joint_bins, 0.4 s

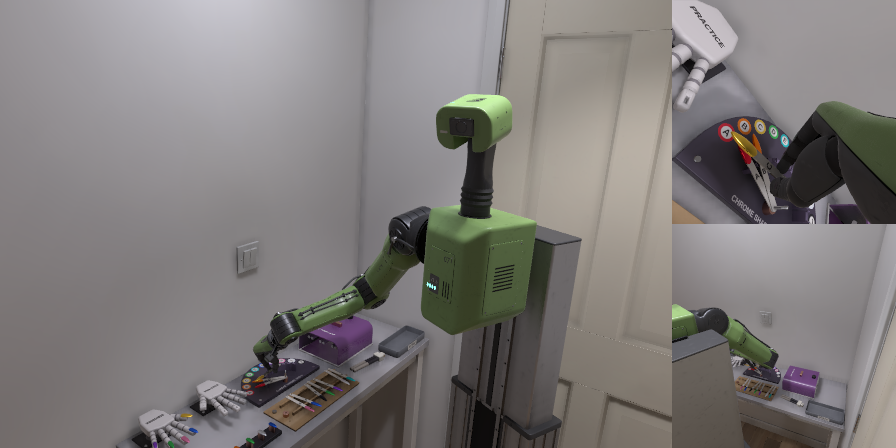R joints -14 42 100 -90 67, 310 -501 83, -33 -15 -93, 43 -90 -1, 0, tips 15 36 124, 16 58 125, 7 44 72, -10 40 64. Torso joints 832. Base. Camera 802 750 902, -47 -84 -26, -88 48 3

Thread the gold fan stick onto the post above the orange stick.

168 121 77 80 189 0 128 128 128 128 128 128 128 128 128 128 128 128 128 128 128 128
